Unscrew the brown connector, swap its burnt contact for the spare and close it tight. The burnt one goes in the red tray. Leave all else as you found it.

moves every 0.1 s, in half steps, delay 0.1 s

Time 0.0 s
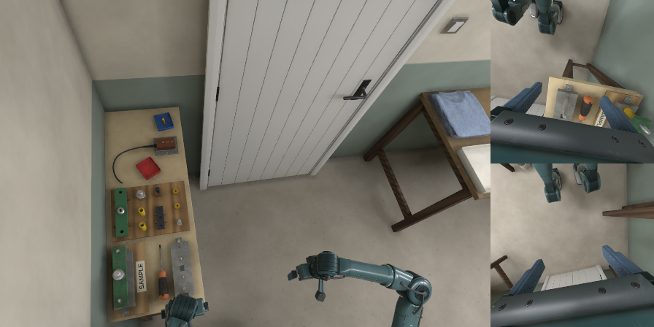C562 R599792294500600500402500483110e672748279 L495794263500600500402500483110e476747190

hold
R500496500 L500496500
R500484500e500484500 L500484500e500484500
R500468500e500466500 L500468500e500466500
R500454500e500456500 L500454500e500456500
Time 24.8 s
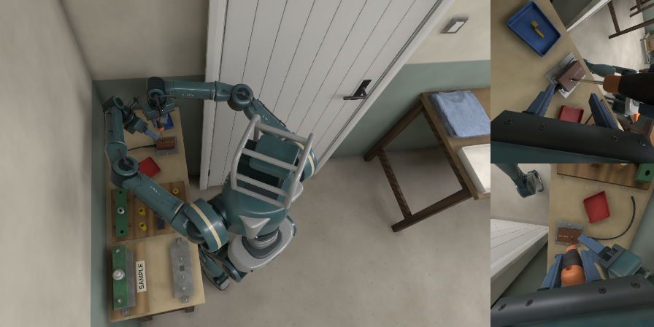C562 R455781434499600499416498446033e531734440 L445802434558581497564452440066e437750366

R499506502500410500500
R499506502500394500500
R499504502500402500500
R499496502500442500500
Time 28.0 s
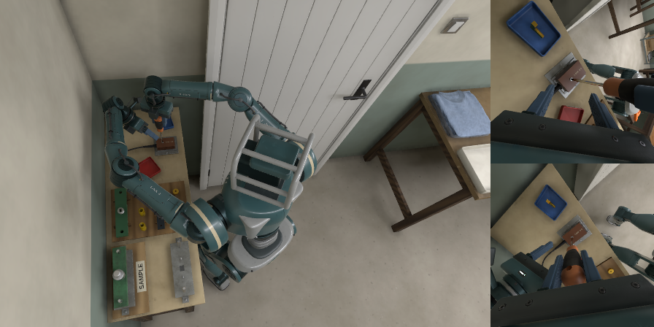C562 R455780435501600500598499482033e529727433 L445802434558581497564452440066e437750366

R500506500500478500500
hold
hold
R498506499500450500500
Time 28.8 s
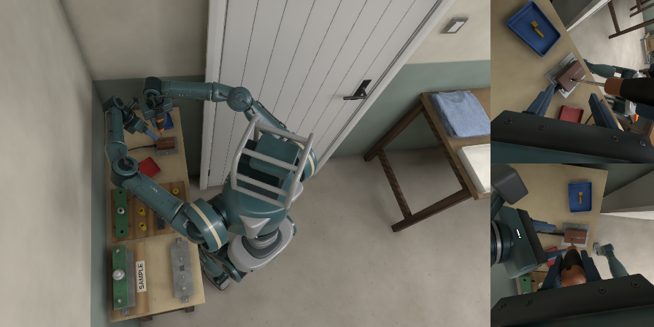C562 R454780435501600501586498551033e529728434 L445802434558581496564452440066e437750366

R499506497500380500500
R499506497500380500500
R501504498499380502500
R501504498499380502500e507504513
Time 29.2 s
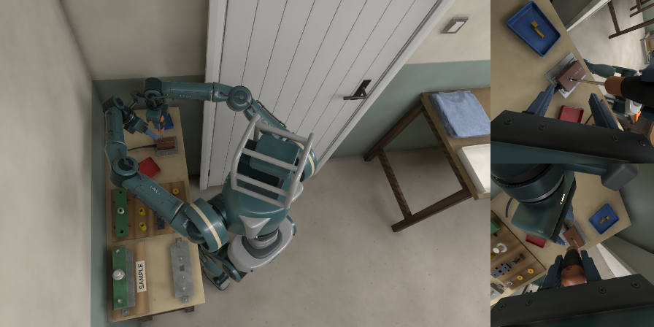C562 R454780434500600502515498599033e529730436 L445802434558581497564452440066e437750366

R500504500500380500500
R501504498500380500500
R500504500500380500500
R502504501500380500500
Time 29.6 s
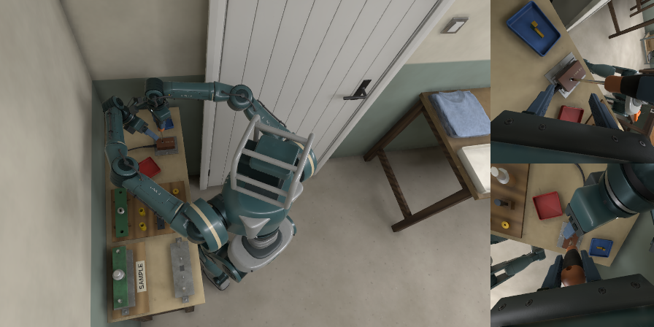C562 R455780434499600501425498566033e530731438 L445802434558581497564452440066e437750366

R502504501500380500500
R501504503500378500500
R501504503500378500500
R501504503500380500500
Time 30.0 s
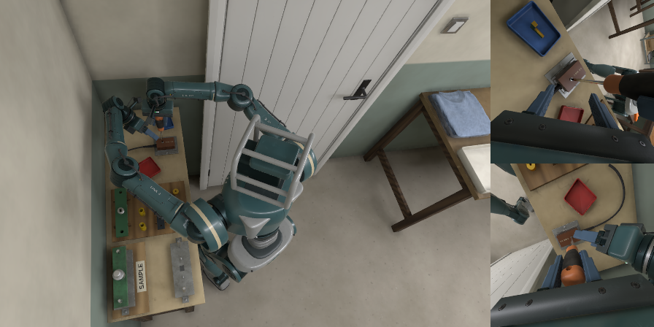C562 R455780434499600500401499483033e531734440 L445802434558581497564452440066e437750366

R501504503500380500500e501508504
R501504504500382500500
R499502504500388500500
R499496502500432500500
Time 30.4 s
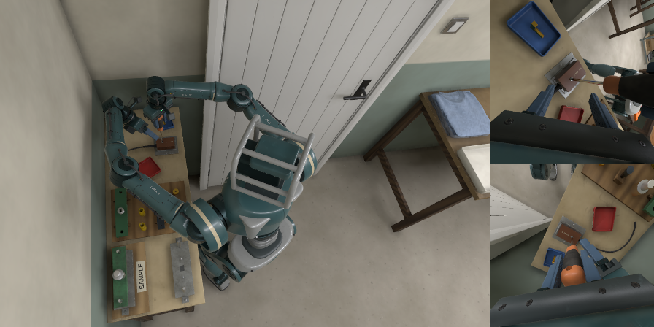C562 R455780435499600499451498413033e531736441 L445802434558581497564452440066e437750366

R500488500500488500500
R501488498500548500500
R499494497500594500500
R499500497500614500500
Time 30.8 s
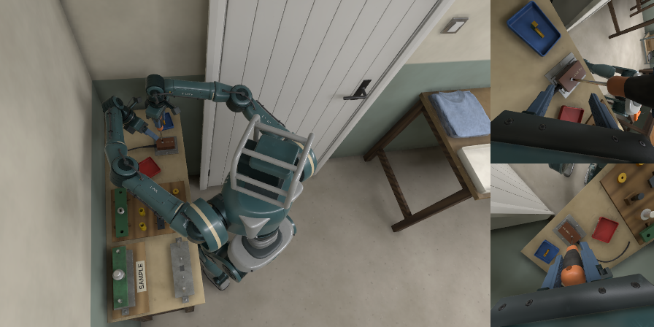C562 R455779435500600498463498407033e530735440 L445802434558581496564452440066e437750366

R499500497500618500500e506482495
R498498499500618500500
R498498499500618500500
R498500499500620500500
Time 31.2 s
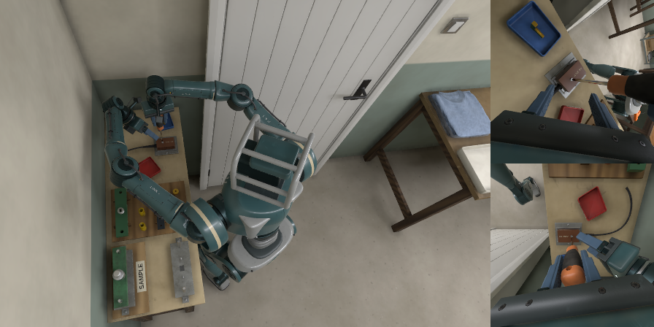C562 R455779434499600500405499468033e531732439 L445802434558581496564452440066e437750366

R498500499499618502500
R498500499499616502500
R498500499498618499500
R497500501500618500500
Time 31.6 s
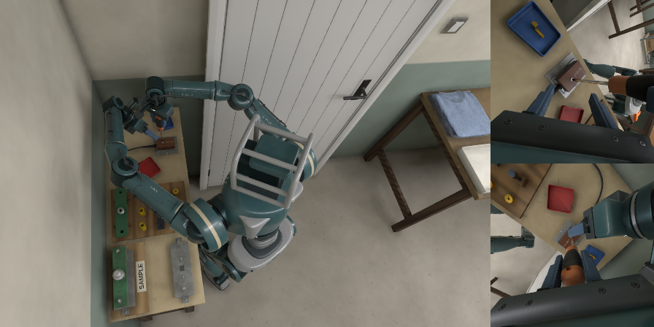C562 R455779434498600501416498554033e531731438 L445802434558581496564452440066e437750366

R497498501500618500500
R499498502500618500500
R499500502500618500500
R499500504500618500500
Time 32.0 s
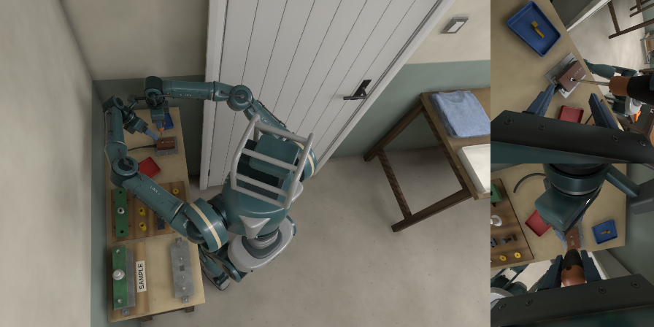C562 R454779434499600502489498599033e530730436 L445802434558581496564452440066e437750366

R499500502500618500500
R501500503500618500500e499488489
R501500503500618500500
R501498503500618500500
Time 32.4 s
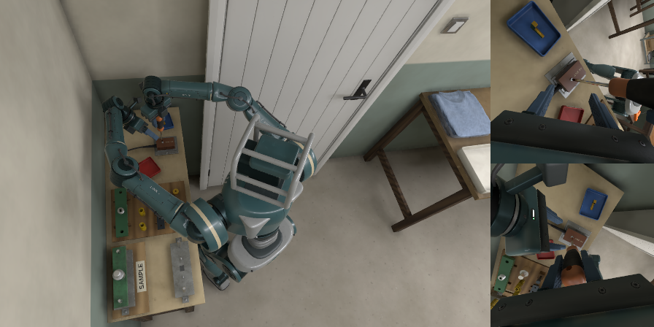C562 R454779435501600502570498572033e529728434 L445802434558581496564452440066e437750366

R502500501500618500500
R502500501500618500500
R503502499500608500500
R502508501
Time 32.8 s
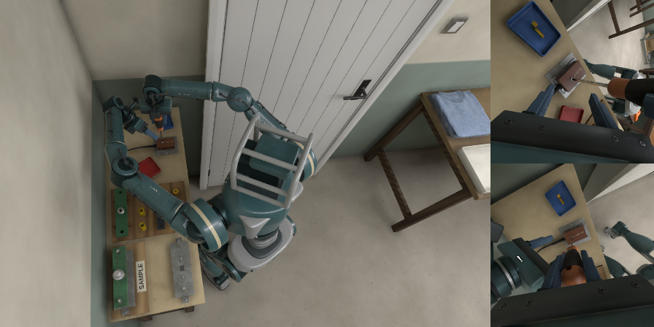C562 R454779435502600500600499491033e529727432 L445802434558581496564452440066e437750366

R500514500500498500500
R500512500500448500500
R497506501500424500500
R497506501500444500500
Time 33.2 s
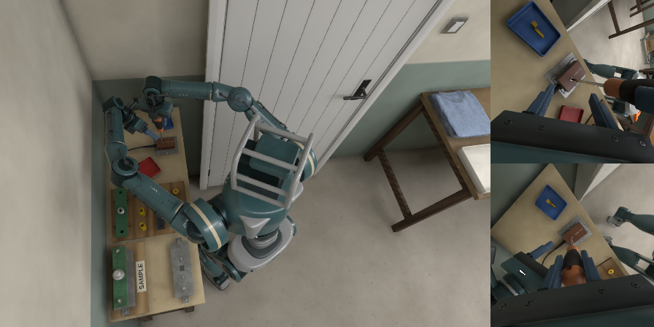C562 R455780435501600500598499482033e529727433 L445802434558581497564452440066e437750366

hold
hold
R500506500500498500500
hold
R500506500500490500500
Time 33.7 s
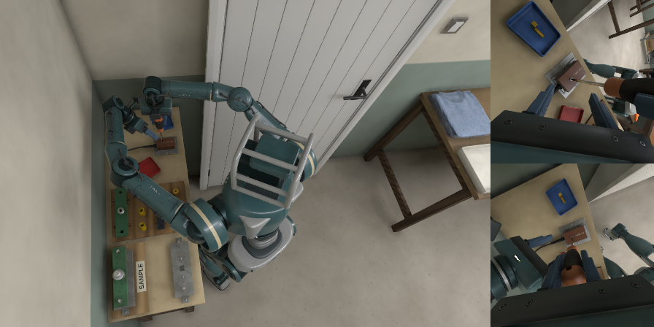C562 R455780435501600500600499507033e529728433 L445802434558581497564452440066e437750366

R498506499500450500500
R498506499500406500500
R496506499500384500500e501506503
R499506497500380500500
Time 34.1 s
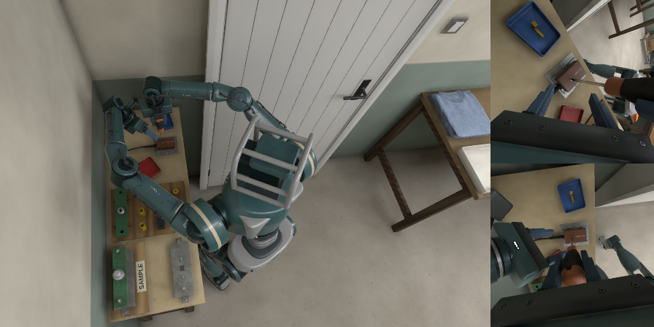C562 R454780435501600501591499541033e529728434 L445802434558581497564452440066e437750366

R499504497502380501500
R499504497500380500500
R498504499500380500500
R501504498500380500500
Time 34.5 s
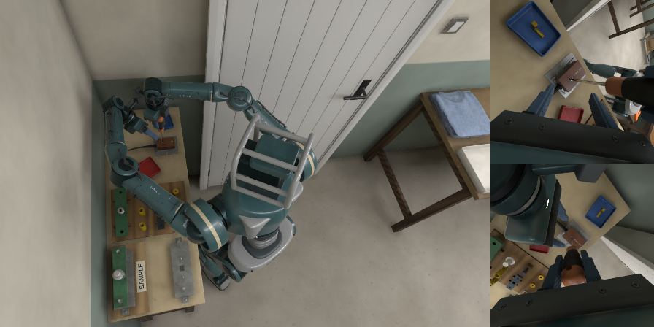C562 R454780435500600502526498597033e529730435 L445802434558581496564452440066e437750366

R501504498499380502500
R501504498499378502500
R500504500500378500500
R500504500500380500500
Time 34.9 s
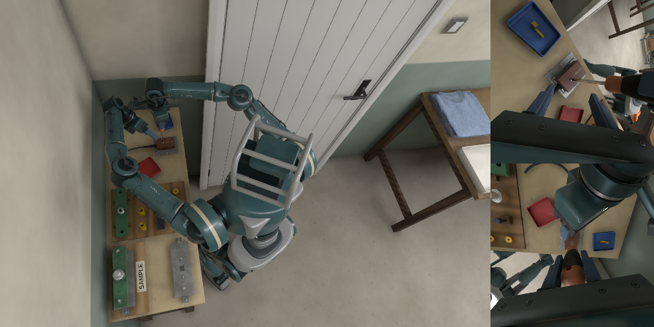C562 R455780434499600501451498587033e530731438 L445802434558581497564452440066e437750366

R502504501500380500500e505506510
R502504501500380500500
R502504501500380500500
R501504503500380500500
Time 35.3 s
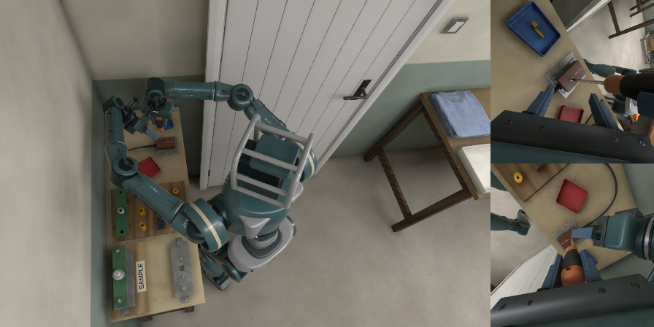C562 R455780434499600500400499505033e531733439 L445802434558581497564452440066e437750366

R501504503500380500500
R501504503500380500500
R499504502500380500500
R499502504500388500500
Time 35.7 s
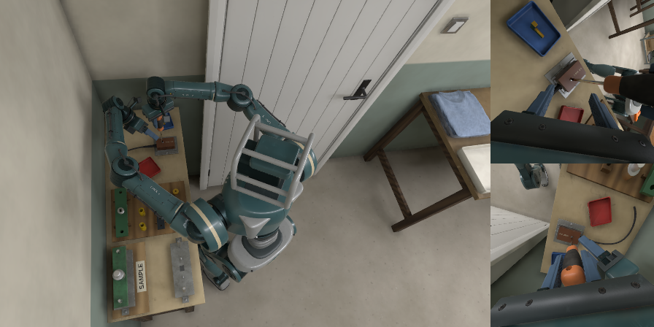C562 R455780434499600499425499434033e531735441 L445802434558581497564452440066e437750366

R499496502500432500500
R500488500500486500500
R501486498500548500500
R501494498500596500500
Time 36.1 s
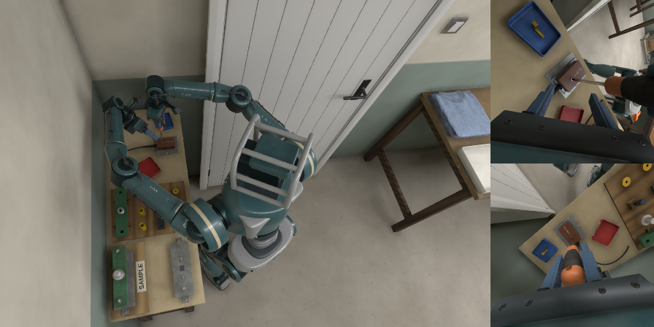C562 R455779435500600498476498403033e530736440 L445802434558581496564452440066e437750366

R498500499500614500500e505486497
R499500497500618500500
R499498497500618500500
R499500497499618502500
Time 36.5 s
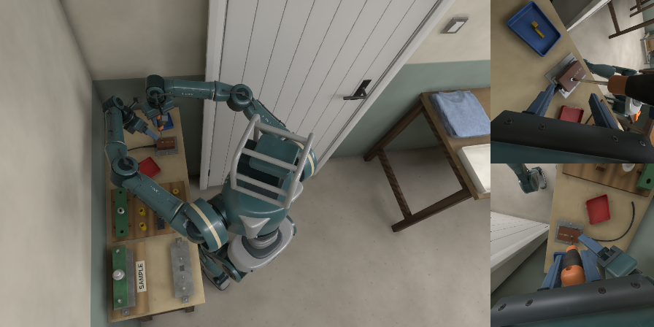C562 R455779434499600499414499449033e530733440 L445802434558581496564452440066e437750366

R498500499499618502500
R497500501500618500500
R496500499498618499500
R496500499497618501500
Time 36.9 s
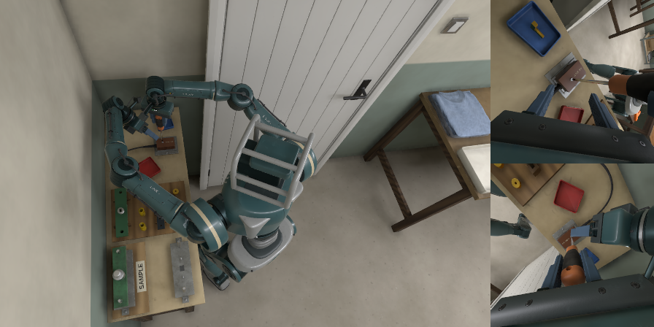C562 R455779434498600501406498534033e531732439 L445802434558581496564452440066e437750366

R497500501500618500500e500488487
R499498502500618500500
R499498502500616500500
R499500502500618500500
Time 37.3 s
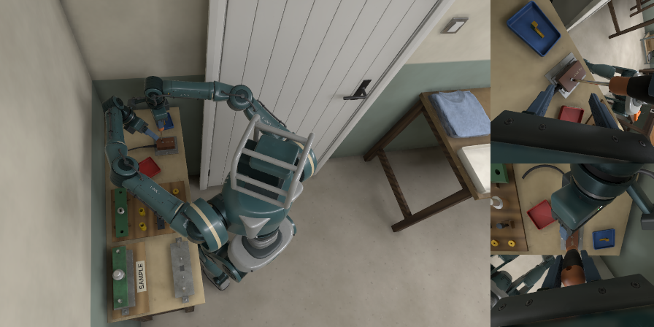C562 R454779434499600501467498595033e530730436 L445802434558581496564452440066e437750366

R499500502500618500500
R499500502500618500500
R501500503500618500500
R501500503500618500500
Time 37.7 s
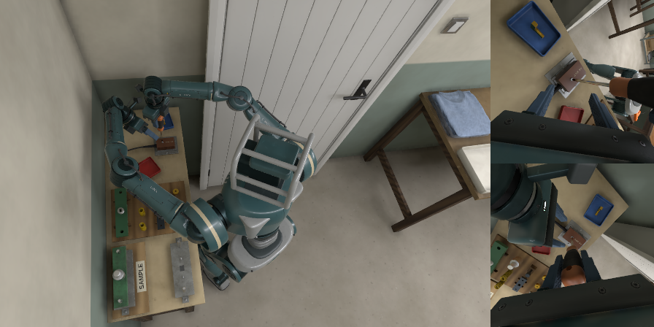C562 R454779435500600502552498585033e529729434 L445802434558581496564452440066e437750366

R501498503500618500500
R501498503500618500500e501488490
R502500501498618499500
R503502499498608499500
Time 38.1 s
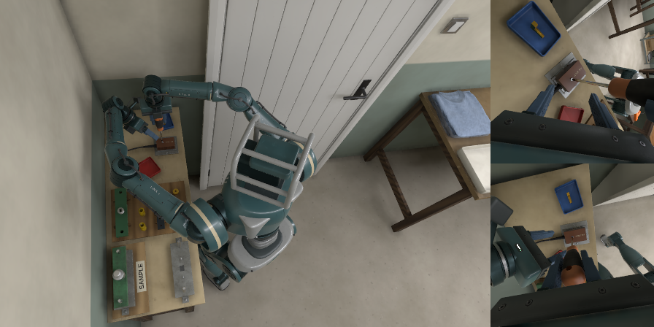C562 R454779435501600501597499524033e529727433 L445802434558581496564452440066e437750366

R502508501
R500514500500500500500
R500512500500448500500
R498506499502422501500
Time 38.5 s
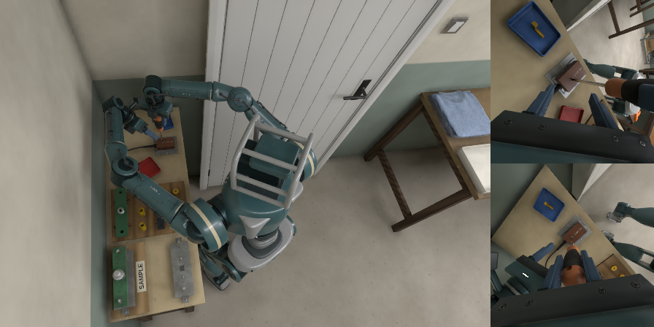C562 R455780435501600500595498470033e529727433 L445802434558581496564452440066e437750366

R498506499500444500500
R499506502500478500500
hold
hold
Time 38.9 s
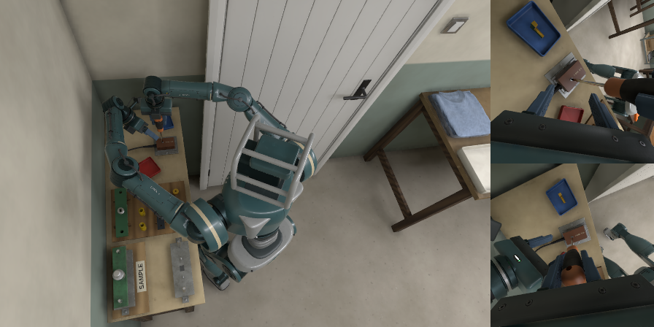C562 R454780435501600500600499507033e529728433 L445802434558581497564452440066e437750366

R498506499502450501500
R496506499502400501500
R496506499500382500500
R498506499500380500500
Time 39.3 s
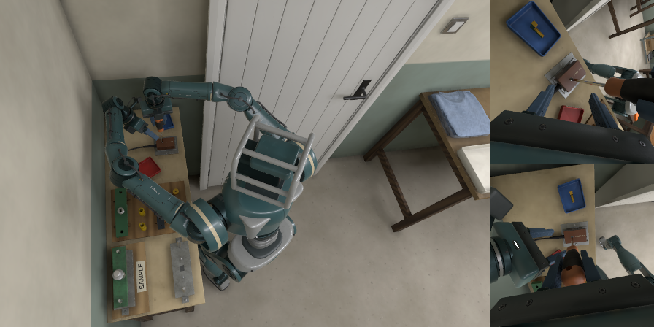C562 R454780435501600501591498541033e529728434 L445802434558581497564452440066e437750366

R498506499500380500500e505502506
R498504499500380500500
R499504497500380500500
R501504498499380502500
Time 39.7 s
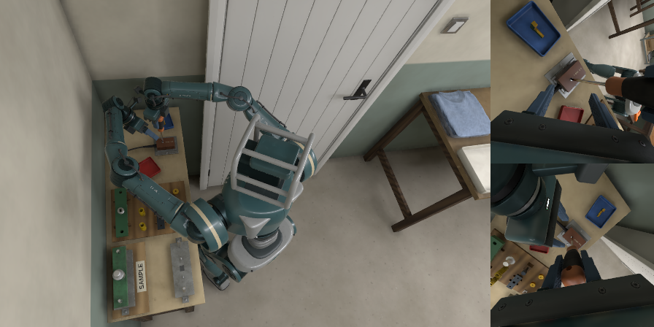C562 R454780435500600502525498597033e529729435 L445802434558581497564452440066e437750366

R501504498499380502500
R501504498500382500500
R501504498500380500500
R502504501500378500500
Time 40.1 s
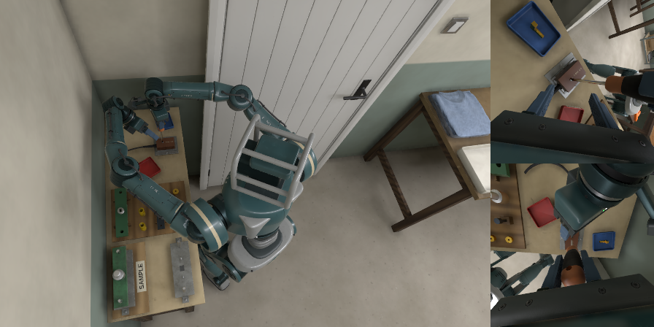C562 R454780434499600501442498581033e530731437 L445802434558581496564452440066e437750366

R502504501499378502500
R502504501500380500500
R502504501500380500500
R501504503500380500500
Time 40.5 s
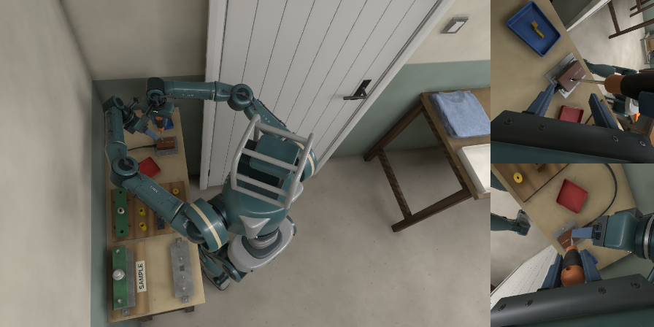C562 R455780434498600500400498505033e531733440 L445802434558581496564452440066e437750366

R501504503500380500500
R499504502500380500500
R499504502500380500500e496504499
R499502502500388500500
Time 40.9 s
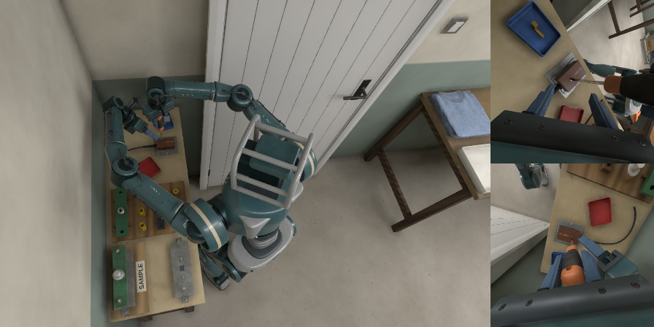C562 R455780434499600499433499426033e530736441 L445802434558581496564452440066e437750366

R499496502500432500500
R500488500500488500500
R501488498500550500500
R501494498500594500500
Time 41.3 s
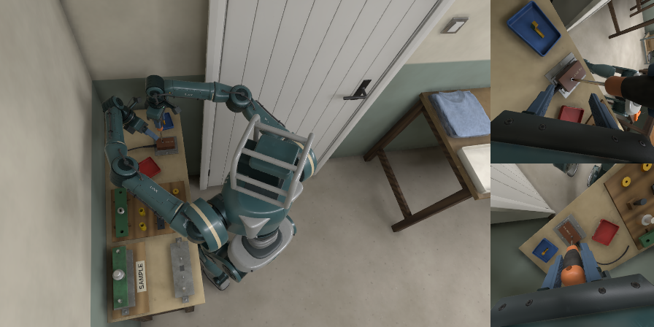C562 R455779435500600499476499403033e530735440 L445802434558581496564452440066e437750366

R499498497500614500500
R498498499500618500500
R499500497500618500500
R499500497499618502500
